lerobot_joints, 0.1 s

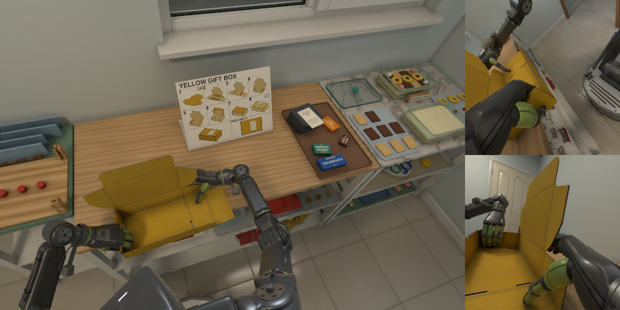R joints 36 26 -25 55 118 -76 -66, 521 -126 48, -16 76 -63, 49 61 62, 96, tips 19 -11 122, 21 98 126, 4 106 125, -12 107 122, -28 105 102. L joints 23 30 -22 106 71 -95 -56, 388 140 28, 0 0 -100, 7 100 0, 3, tips 17 -55 119, 21 -74 125, 4 -73 124, -12 -71 121, -28 -84 110. Torso joints 391. Base. Camera 41 -79 980, 53 -24 -82, -32 -95 7
{"right_j1.pos": 35.7, "right_j2.pos": 25.8, "right_j3.pos": -24.8, "right_j4.pos": 55.4, "right_j5.pos": 118.4, "right_j6.pos": -75.9, "right_j7.pos": -65.6, "right_grip.pos": 100, "right_thumb_x.pos": 18.6, "right_thumb_y.pos": -11.0, "right_thumb_z.pos": 121.5, "right_index_x.pos": 20.6, "right_index_y.pos": 97.9, "right_index_z.pos": 126.4, "right_middle_x.pos": 4.1, "right_middle_y.pos": 106.3, "right_middle_z.pos": 125.3, "right_ring_x.pos": -12.0, "right_ring_y.pos": 107.1, "right_ring_z.pos": 121.5, "right_little_x.pos": -27.6, "right_little_y.pos": 104.9, "right_little_z.pos": 101.8, "left_j1.pos": 23.0, "left_j2.pos": 29.6, "left_j3.pos": -22.3, "left_j4.pos": 106.2, "left_j5.pos": 71.5, "left_j6.pos": -94.5, "left_j7.pos": -55.8, "left_grip.pos": 3, "left_thumb_x.pos": 16.6, "left_thumb_y.pos": -55.1, "left_thumb_z.pos": 118.6, "left_index_x.pos": 20.5, "left_index_y.pos": -73.9, "left_index_z.pos": 125.0, "left_middle_x.pos": 3.7, "left_middle_y.pos": -72.6, "left_middle_z.pos": 124.1, "left_ring_x.pos": -12.2, "left_ring_y.pos": -70.7, "left_ring_z.pos": 121.0, "left_little_x.pos": -27.8, "left_little_y.pos": -84.1, "left_little_z.pos": 110.0, "t1.pos": 391.3, "forward.pos": 0.0, "left.pos": 0.0, "turn_left.pos": 0.0}

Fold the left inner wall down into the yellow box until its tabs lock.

{"right_j1.pos": 34.8, "right_j2.pos": 24.8, "right_j3.pos": -24.2, "right_j4.pos": 53.8, "right_j5.pos": 119.0, "right_j6.pos": -76.3, "right_j7.pos": -68.3, "right_grip.pos": 100, "right_thumb_x.pos": 8.0, "right_thumb_y.pos": -14.8, "right_thumb_z.pos": 120.3, "right_index_x.pos": 21.6, "right_index_y.pos": 94.9, "right_index_z.pos": 126.4, "right_middle_x.pos": 4.1, "right_middle_y.pos": 106.2, "right_middle_z.pos": 125.1, "right_ring_x.pos": -12.2, "right_ring_y.pos": 107.4, "right_ring_z.pos": 121.2, "right_little_x.pos": -27.7, "right_little_y.pos": 105.1, "right_little_z.pos": 102.0, "left_j1.pos": 23.1, "left_j2.pos": 29.5, "left_j3.pos": -22.5, "left_j4.pos": 106.2, "left_j5.pos": 71.2, "left_j6.pos": -94.5, "left_j7.pos": -55.6, "left_grip.pos": 0, "left_thumb_x.pos": 19.7, "left_thumb_y.pos": -76.1, "left_thumb_z.pos": 105.2, "left_index_x.pos": 19.9, "left_index_y.pos": -54.0, "left_index_z.pos": 119.9, "left_middle_x.pos": 3.9, "left_middle_y.pos": -65.8, "left_middle_z.pos": 122.2, "left_ring_x.pos": -11.8, "left_ring_y.pos": -66.9, "left_ring_z.pos": 120.1, "left_little_x.pos": -27.8, "left_little_y.pos": -84.1, "left_little_z.pos": 110.0, "t1.pos": 390.9, "forward.pos": 0.0, "left.pos": -0.1, "turn_left.pos": 0.0}
